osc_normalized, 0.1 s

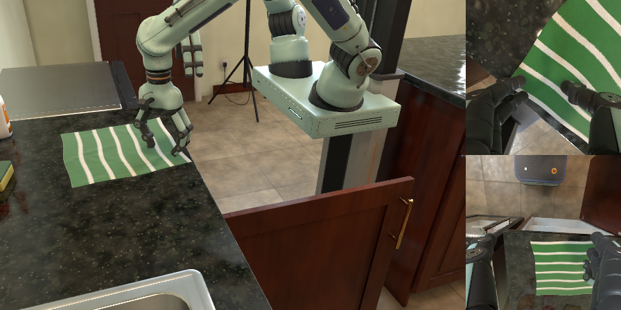R 530 54 1105, 0 0 -100, 0 100 0, 152, tips 0 -92 177, 15 90 178, -15 90 178. L 647 261 950, -1 0 -100, 77 -63 -1, 56, tips 0 40 177, 15 -38 178, -15 -38 178. Camera 807 1213 1466, -30 -81 -50, -94 34 2

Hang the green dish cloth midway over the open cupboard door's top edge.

[0.000, 0.000, 0.000, 0.000, 0.000, 0.000, -1.00, 0.000, 0.000, 0.000, 0.000, 0.000, 0.000, 0.000, 0.000, 0.000, 0.000, 0.000, 0.000, 0.000, 0.000, 0.000, 0.26, 0.000, 0.000, 0.000, 0.000, 0.000, 0.000, 0.000, 0.000, 0.000]
